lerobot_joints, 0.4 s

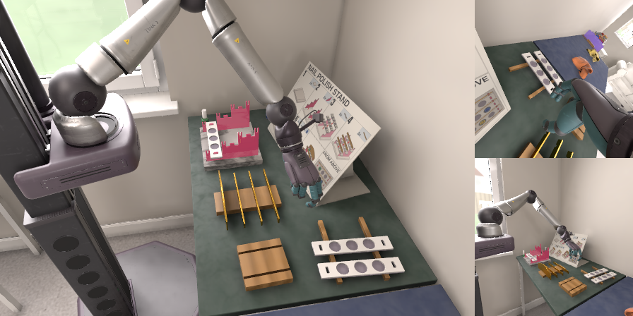R joints -13 64 -40 95 -3 20 82, 533 -234 876, 0 1 -100, 10 -100 -1, 51, tips 15 14 124, 23 80 125, 6 80 125, -10 40 66, -21 39 60. Torso joints 768. Base. Camera 156 -725 1544, 27 70 -67, 93 -38 -3
{"j1.pos": -13.1, "j2.pos": 63.5, "j3.pos": -39.6, "j4.pos": 94.9, "j5.pos": -3.0, "j6.pos": 20.4, "j7.pos": 82.4, "grip.pos": 53, "thumb_x.pos": 15.2, "thumb_y.pos": 14.1, "thumb_z.pos": 124.4, "index_x.pos": 23.4, "index_y.pos": 79.7, "index_z.pos": 125.3, "middle_x.pos": 6.4, "middle_y.pos": 79.5, "middle_z.pos": 125.2, "ring_x.pos": -9.7, "ring_y.pos": 39.9, "ring_z.pos": 66.0, "little_x.pos": -21.3, "little_y.pos": 38.6, "little_z.pos": 59.9, "t1.pos": 767.6, "forward.pos": 0.0, "left.pos": 0.0, "turn_left.pos": 0.0}

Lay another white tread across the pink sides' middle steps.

{"j1.pos": 3.1, "j2.pos": 78.7, "j3.pos": -40.0, "j4.pos": 62.2, "j5.pos": 3.4, "j6.pos": 43.2, "j7.pos": 89.0, "grip.pos": 53, "thumb_x.pos": 14.5, "thumb_y.pos": 13.7, "thumb_z.pos": 124.4, "index_x.pos": 23.4, "index_y.pos": 79.9, "index_z.pos": 125.3, "middle_x.pos": 6.4, "middle_y.pos": 79.0, "middle_z.pos": 125.2, "ring_x.pos": -9.8, "ring_y.pos": 39.9, "ring_z.pos": 65.9, "little_x.pos": -21.1, "little_y.pos": 38.6, "little_z.pos": 60.0, "t1.pos": 767.5, "forward.pos": -0.3, "left.pos": -0.1, "turn_left.pos": 0.0}
